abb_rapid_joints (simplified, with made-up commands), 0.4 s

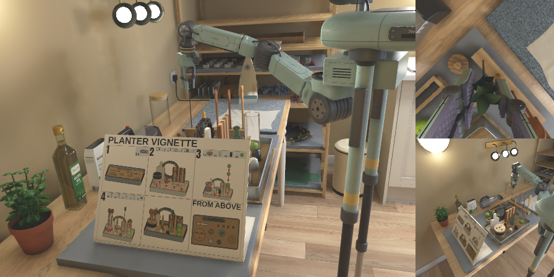R joints 30 113 -88 46 -78 102 -140, 889 -67 273, 10 -4 -99, -38 -92 0, 25. Torso joints 617. Base. Camera -116 1152 625, 56 -74 -37, -81 -58 -7
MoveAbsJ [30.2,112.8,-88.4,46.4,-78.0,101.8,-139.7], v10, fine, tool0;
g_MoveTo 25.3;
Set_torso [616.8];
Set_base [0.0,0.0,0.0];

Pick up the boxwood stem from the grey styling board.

MoveAbsJ [33.5,116.8,-85.1,49.7,-75.1,105.3,-138.0], v150, fine, tool0;
g_MoveTo 12.7;
Set_base [0.0,0.1,0.0];
